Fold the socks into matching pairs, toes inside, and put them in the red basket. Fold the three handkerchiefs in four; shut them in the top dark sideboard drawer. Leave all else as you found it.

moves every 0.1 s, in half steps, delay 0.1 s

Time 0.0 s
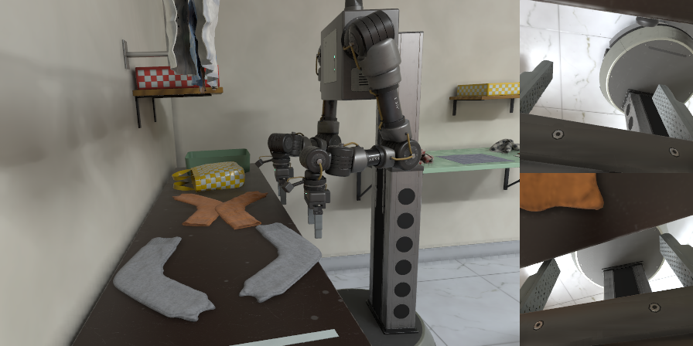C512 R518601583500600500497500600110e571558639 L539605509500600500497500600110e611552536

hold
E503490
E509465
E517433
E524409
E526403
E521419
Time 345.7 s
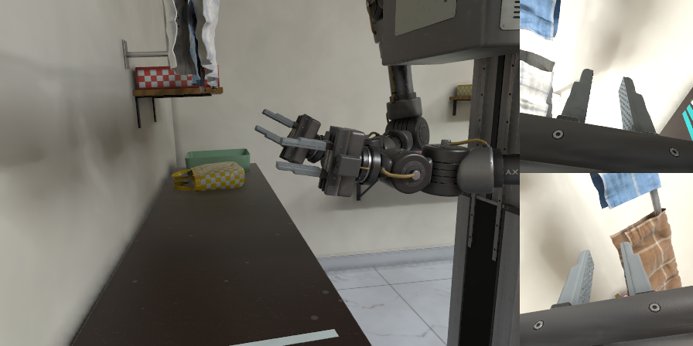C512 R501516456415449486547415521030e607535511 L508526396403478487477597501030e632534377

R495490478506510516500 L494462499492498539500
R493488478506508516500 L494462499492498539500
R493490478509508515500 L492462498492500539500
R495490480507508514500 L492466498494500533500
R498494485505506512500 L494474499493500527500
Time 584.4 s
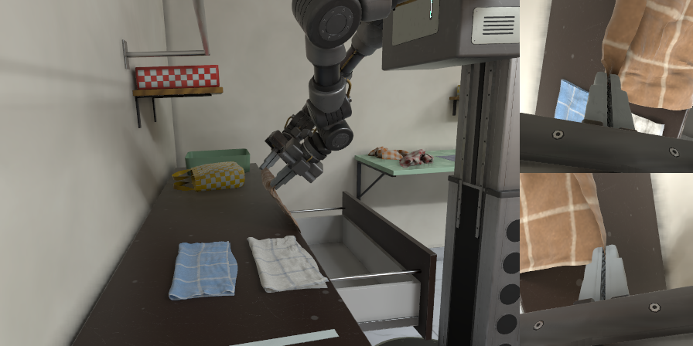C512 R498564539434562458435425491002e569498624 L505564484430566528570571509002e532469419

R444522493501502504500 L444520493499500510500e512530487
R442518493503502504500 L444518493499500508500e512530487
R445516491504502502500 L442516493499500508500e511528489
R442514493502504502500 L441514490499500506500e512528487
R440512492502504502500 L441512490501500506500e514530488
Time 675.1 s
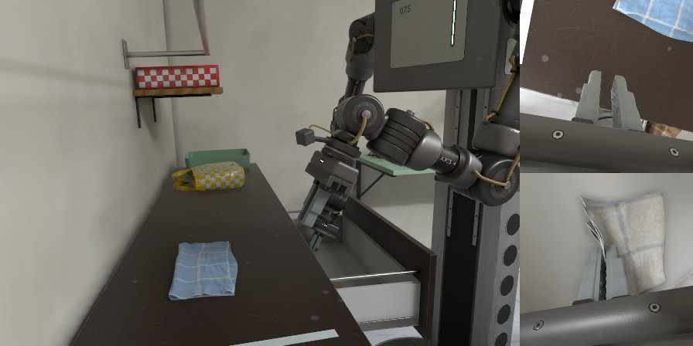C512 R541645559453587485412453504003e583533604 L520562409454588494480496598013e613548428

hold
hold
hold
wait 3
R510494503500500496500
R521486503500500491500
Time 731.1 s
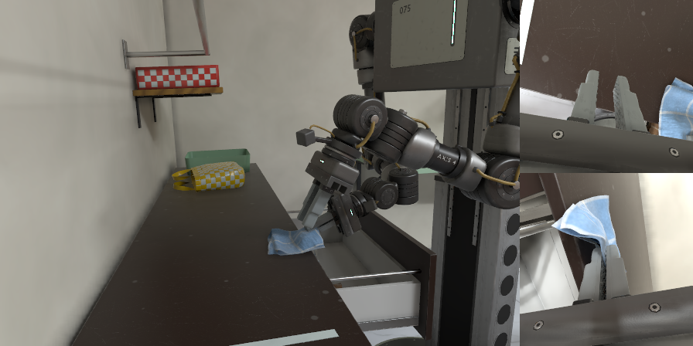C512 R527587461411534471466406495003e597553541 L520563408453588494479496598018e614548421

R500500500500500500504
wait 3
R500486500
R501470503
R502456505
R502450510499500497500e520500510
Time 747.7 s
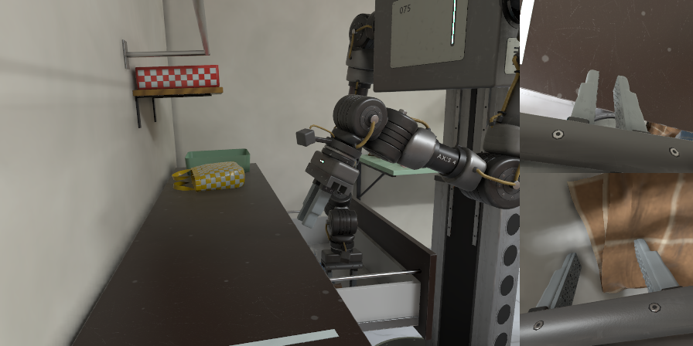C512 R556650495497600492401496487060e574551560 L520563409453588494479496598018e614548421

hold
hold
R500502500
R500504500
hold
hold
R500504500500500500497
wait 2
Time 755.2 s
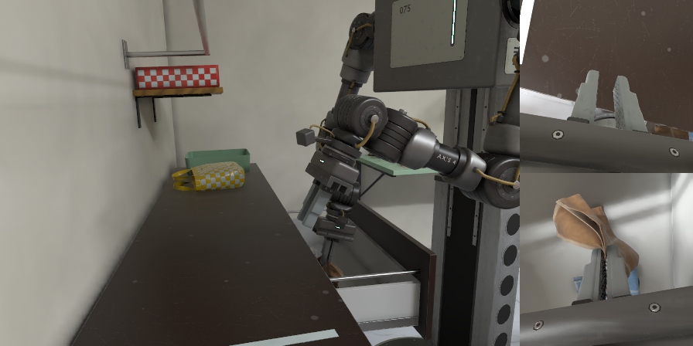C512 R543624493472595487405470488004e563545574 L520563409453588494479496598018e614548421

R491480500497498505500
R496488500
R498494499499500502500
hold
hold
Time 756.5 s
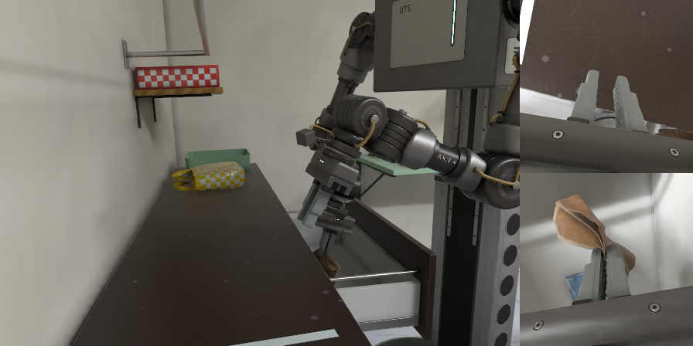C512 R542617493466593484407464488004e556543575 L520563408453588494479496598018e614548421

R503432495496498509500
R503430493496498509500
R503438495496498509500
R503440495497500507500e359428410
R502438496497500507500e358408385
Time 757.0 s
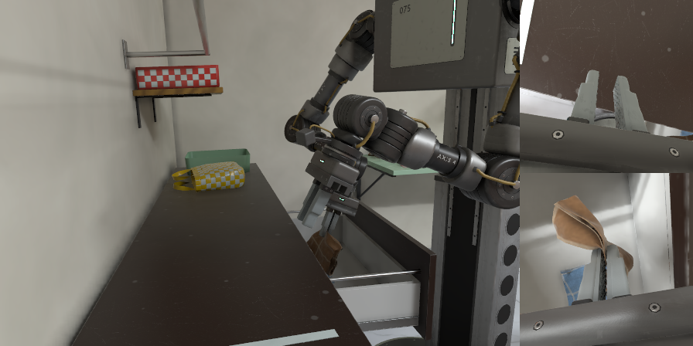C512 R543601492460589479410457488004e529531564 L520563409453588494479496598018e614548421

R499436497498498508500e381402383
R500432496497498510500e413410394
R499430493497498510500e441424420
R498424490497500512500e461442448
R496424485497500512500e479466479
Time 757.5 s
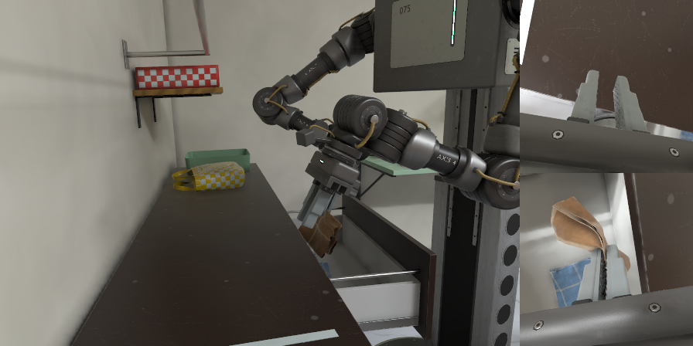C512 R542584491453585477414449488004e508509541 L520563408453588494479496598018e614548421

R487420476498500514500e490484497
R479420470498500514500e498498513
R471422464497500516500e502504514
R466430459497500516500e505508509
R463442458498500517500e501500494
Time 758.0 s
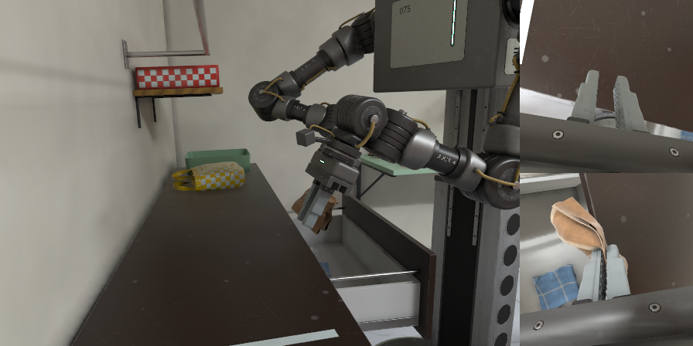C512 R537565483443578475421439490004e507508543 L520563409453588494479496598018e614548421

R461456457497500516500
R458472458498500513500
R456486459498500508500
R449494458
R441496456498500504500
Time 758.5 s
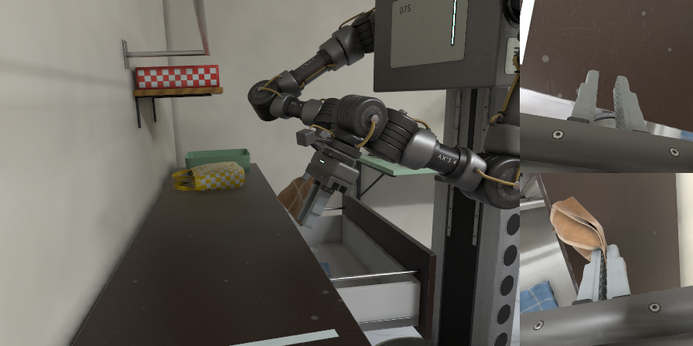C512 R527558474436573474427433490004e507507540 L520563408453588494479496598018e614548421

R436496454e505510509
R431496454498498504500e509516509
R431498458
R430498462498500504500
R433502468
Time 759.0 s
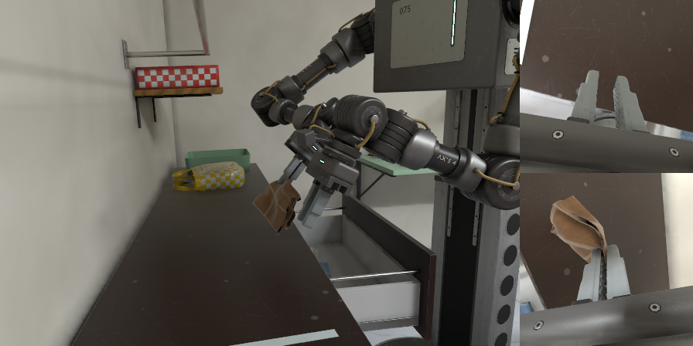C512 R509558462435572474428431490004e511514544 L520563408453588494479496598018e614548421

R432508470
R433516474
R433520477
R446520483
R461516488
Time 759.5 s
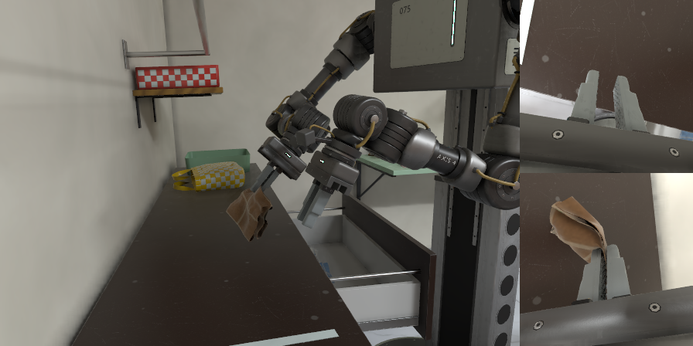C512 R493561456435571474428431491004e523528546 L520563408453588494479496598018e614548421

R478508494
R492504498
hold
hold
hold
hold
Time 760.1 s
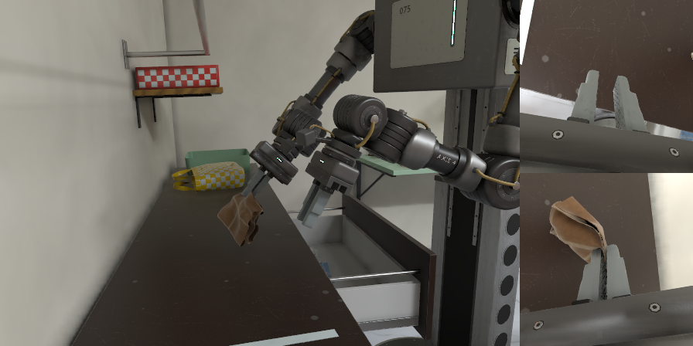C512 R490562456435571474429431491004e526530546 L520563409453588494479496598018e614548421

R492504498
R484508497
R479514497
R479518497
R493522501
R506522501
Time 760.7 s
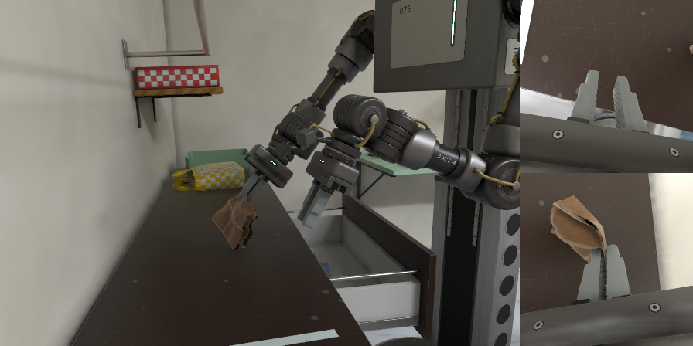C512 R487565455435571474428431491004e530534545 L520563408453588494479496598018e614548421

R521524503
R527524504
R531522504
R531520504502500496500
R531520504
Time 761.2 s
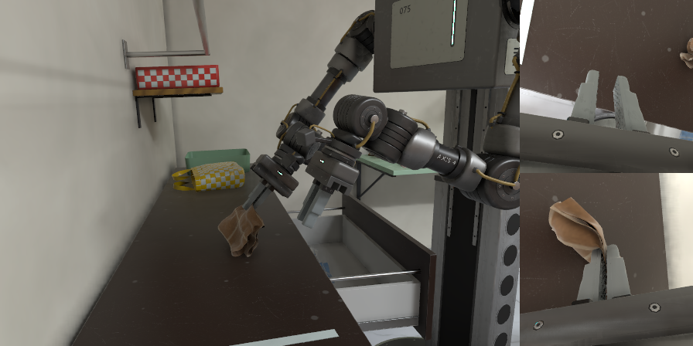C512 R492571456435571474429431491004e528533546 L520563409453588494479496598018e614548421

R531520504501500494500
R529520505501500494500
R531522506502500492500
R529522505501500494500
R530524503502500492500
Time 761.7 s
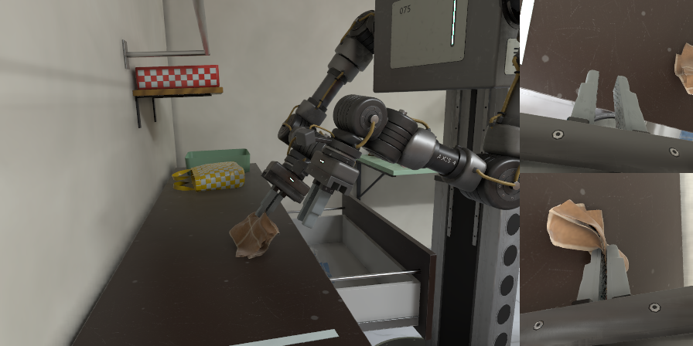C512 R500577457439575474425435490004e531535546 L520563409453588494479496598018e614548421

R528524502502500492500
R528524502501500489500
R529526505500500491500
R527524504500500491500
R521520503502500492500
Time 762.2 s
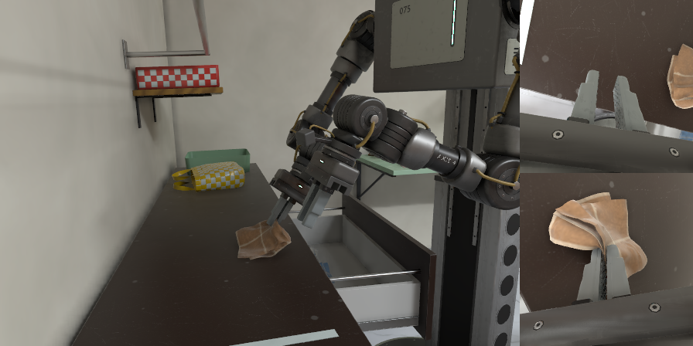C512 R507583458445579475420441490004e539540547 L520563408453588494479496598018e614548421

R517516502
hold
R504502500
hold
R500500500501500498500
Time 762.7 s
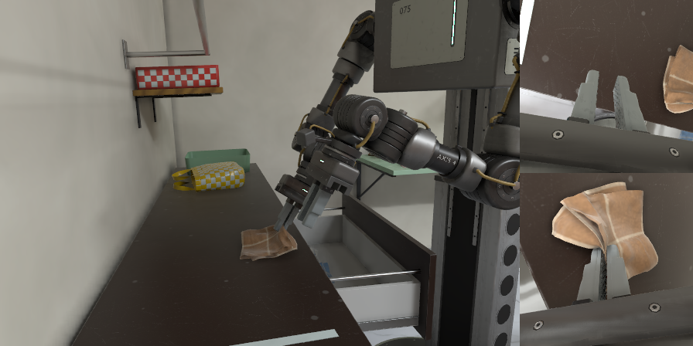C512 R509585458447581476418443489004e541541547 L520563408453588494479496598018e614548421

hold
hold
hold
R506506501
R514510502499500497500
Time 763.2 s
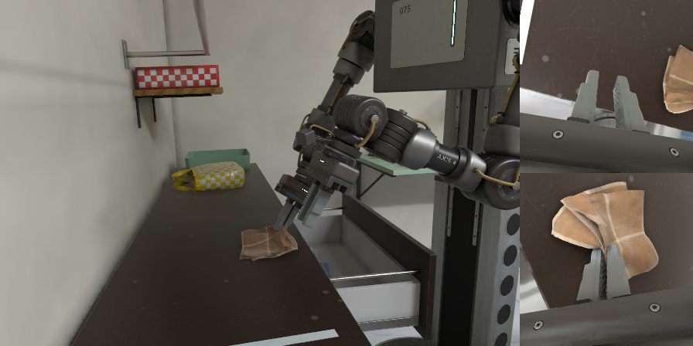C512 R510586458448582476418444489004e542542547 L520563408453588494479496598018e614548421

R518514504500500496500
R517512502501500494500
R513508502
hold
hold
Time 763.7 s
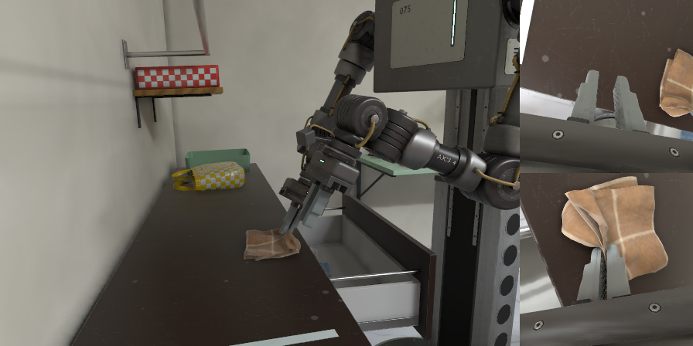C512 R513588459450583476416447489004e545543548 L520563408453588494479496598018e614548421

hold
R500500500500500500522
hold
hold
hold
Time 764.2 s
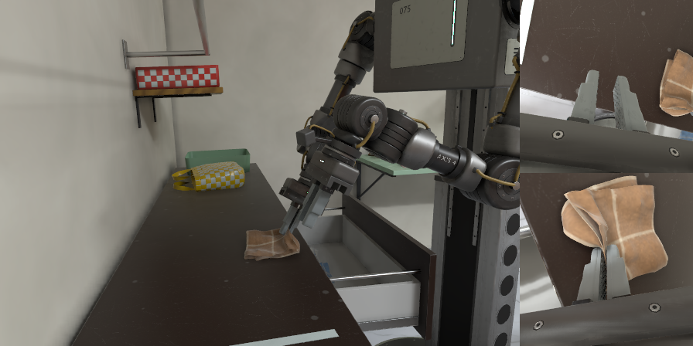C512 R513588459450583476416447489018e545543548 L520563408453588494479496598018e614548421

hold
hold
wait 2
R510494503501500498500
R518488504500500496500
R520476505500500491500
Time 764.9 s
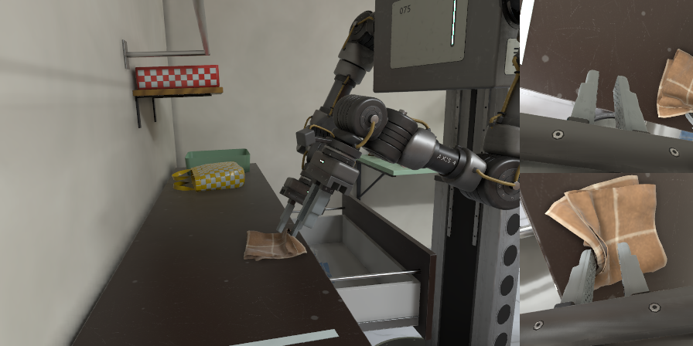C512 R514587459452584476415448489026e545543548 L520563408453588494479496598018e614548421

R514468507501500489500
R509460513502500487500
R503458521502500487500
R499464526502500487500
R497474530503500488500
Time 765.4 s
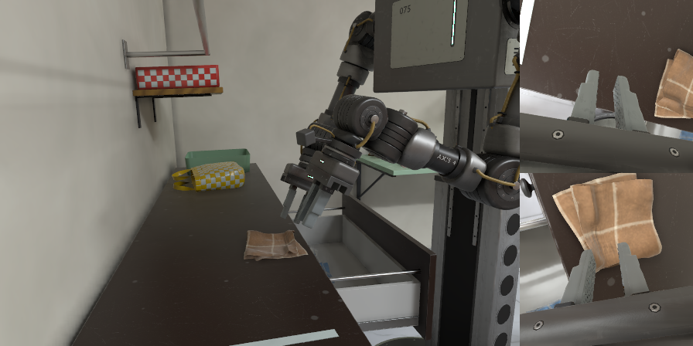C512 R516578463461589477410457488026e553547548 L520563408453588494479496598018e614548421

R493482532503500488500
R492488531503500490500
R487490532503502493500e518504500
R483490530503502493500e509502500
R477490533503500493500e512502494
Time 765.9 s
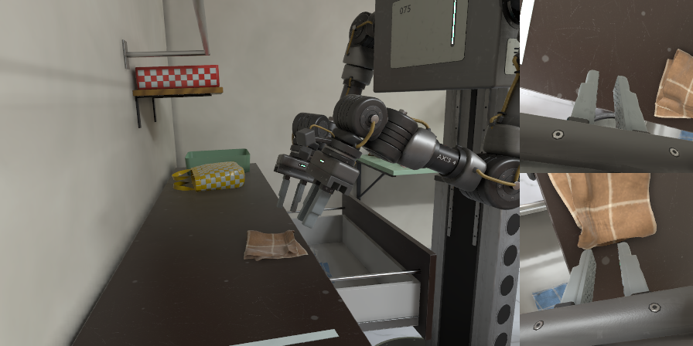C512 R514575470467592479407465488026e560549548 L520562408453588494479496598018e614548421

R475494534502500492500
R472492535503500493500
R469494536503502493500
R464494538503502493500
R461498539503502490500
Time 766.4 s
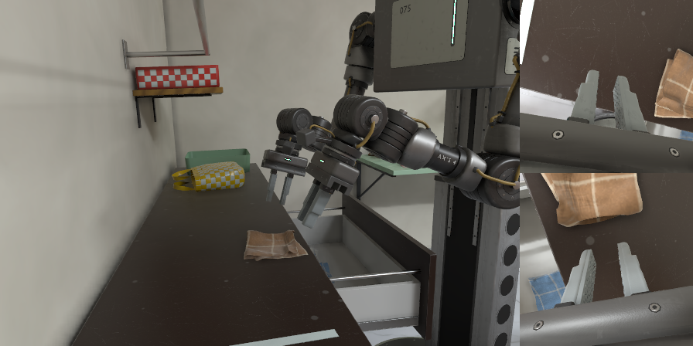C512 R507573480475595481405472488026e564550545 L520563408453588494479496598018e614548421

R459498540503500490500
R459498540503500493500
R463498535503500495500
R472498526502500496500
R484498515
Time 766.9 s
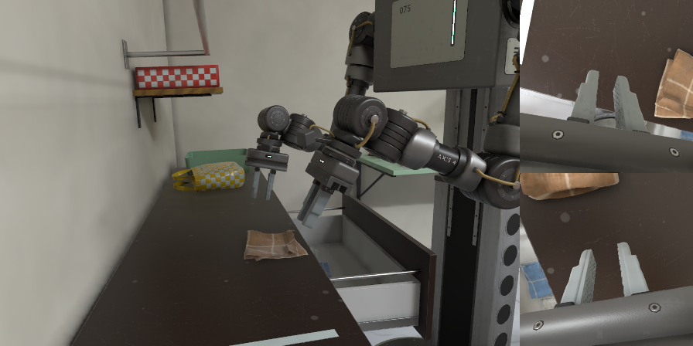C512 R497572489481597483403479487026e563550540 L520563409453588494479496598018e614548421

hold
R500500500
R500500500
hold
R504500497501500498524
R511502490
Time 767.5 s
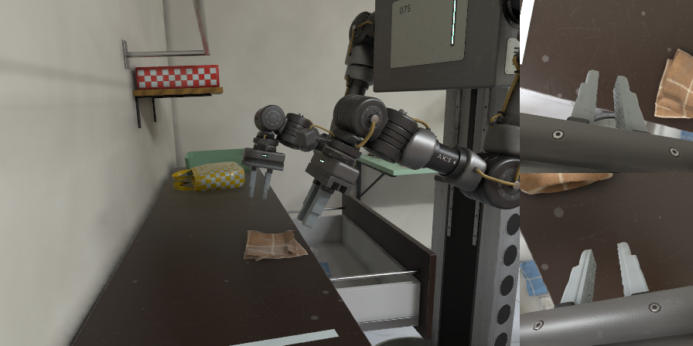C512 R497572489481597483403479487026e563550540 L520563408453588494479496598018e614548421

R521504479502500496500
R530508470502502496500
R533508463503502495500
R532512460503500495500
R531512459503500495500
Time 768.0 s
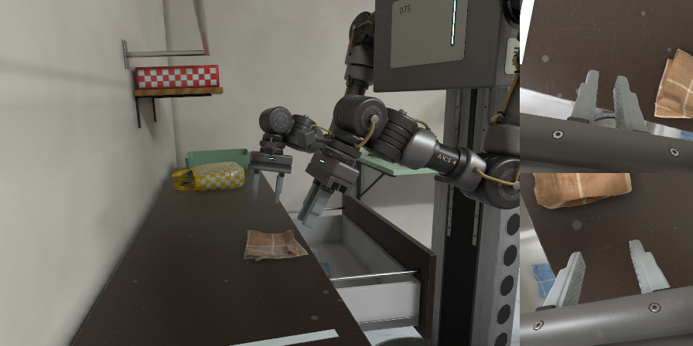C512 R503574482485598485402483487050e562550539 L520563409453588494479496598018e614548421

R530514461503500495500
R527514462503500495500e494498484
R525516461503500495500
R524518460503500495500
R524518460503500495500
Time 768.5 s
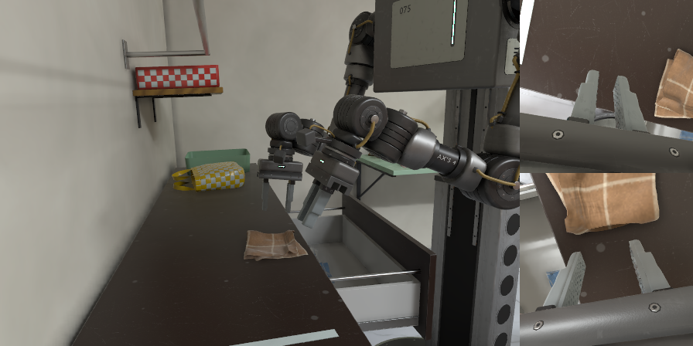C512 R510578472489599488402488487050e562549534 L520563409453588494479496598018e614548421

R521520457503500495500
R520520454503500495500
R516522452503500495500
R515526454503500493500
R513530464503500493500
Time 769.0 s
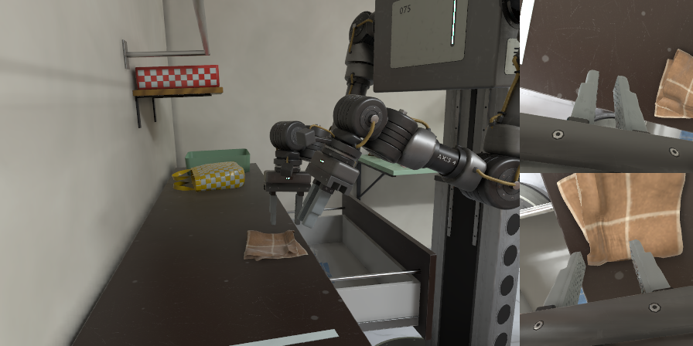C512 R514583462493599490401492487050e562548527 L520563408453588494479496598018e614548421

R509534478
R505534489503500499500
R504530497
R500522500
hold
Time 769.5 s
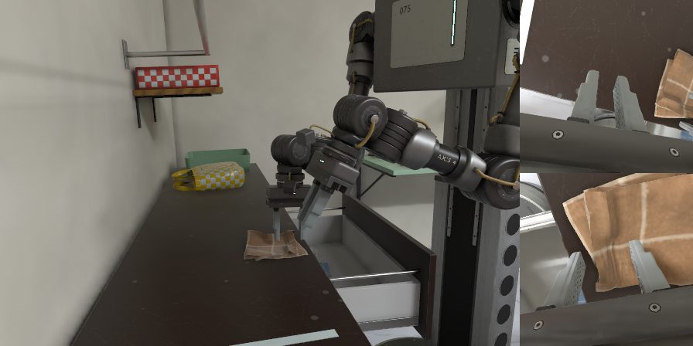C512 R516592458496600493401495487050e565548521 L520563409453588494479496598018e614548421

hold
hold
R501506503
R501510503
R502514501
R500514500
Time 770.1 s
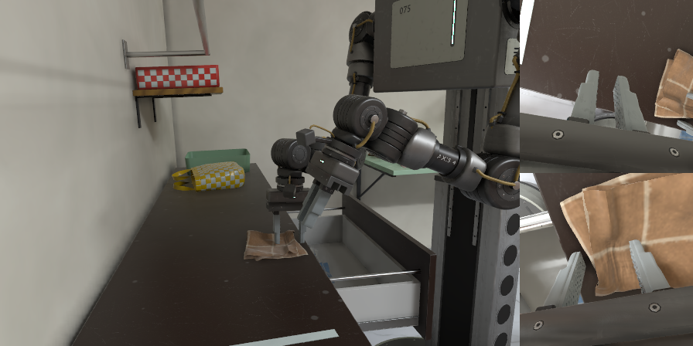C512 R516593458496600493401495487050e566548521 L520563409453588494479496598018e614548421

hold
hold
hold
R500502500500500500497
hold
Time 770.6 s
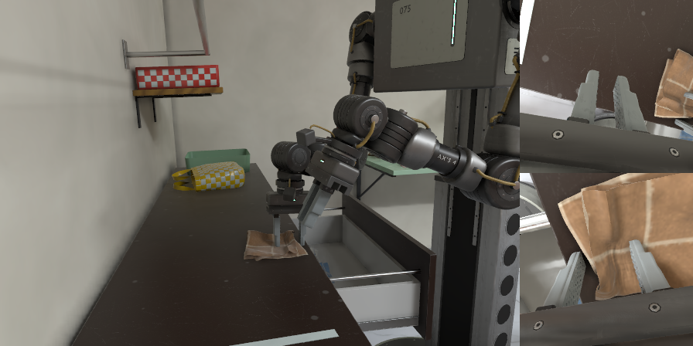C512 R516594458496600493401495487050e566548521 L520563408453588494479496598018e614548421

R500502500500500500497
hold
R500502500500500500497
hold
R500502500500500500497
